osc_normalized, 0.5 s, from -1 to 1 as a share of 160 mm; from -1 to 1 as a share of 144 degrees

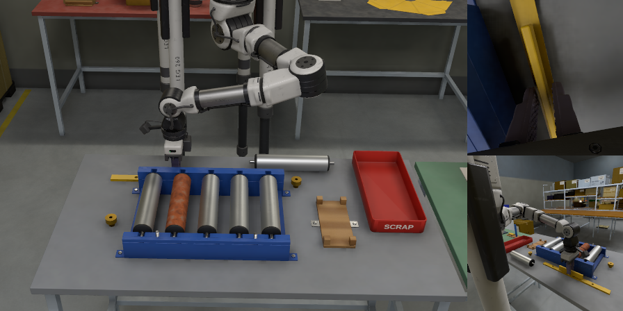R 493 -227 32, 0 1 -100, -96 27 0, 17. Base. Camera 1815 -417 989, -80 22 -56, 25 97 1

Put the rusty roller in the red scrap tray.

[-0.001, -0.001, 0.027, 0.000, 0.000, 0.000, 0.59, 0.000, 0.000, 0.000]
